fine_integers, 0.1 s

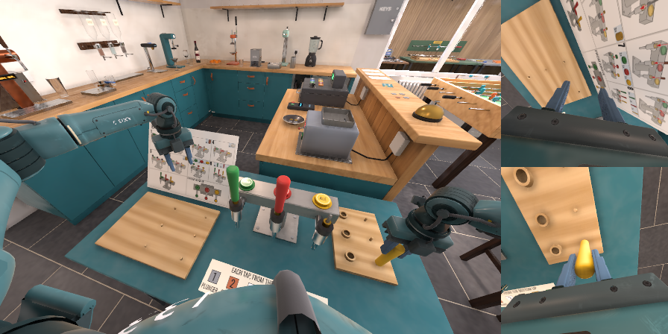R 393 -336 105, 0 1 -100, -10 -99 -1, 28. L 523 349 210, -1 0 -100, 75 -67 0, 54. Base. Head 11 40. Camera 113 16 588, 75 15 -64, 19 -98 0
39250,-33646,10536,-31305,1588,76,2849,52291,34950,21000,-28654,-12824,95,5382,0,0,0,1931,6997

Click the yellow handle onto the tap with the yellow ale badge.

39179,-33362,14606,-31308,1567,89,7,52268,34954,21020,-28657,-12824,88,5382,5,-7,-3,1922,6992
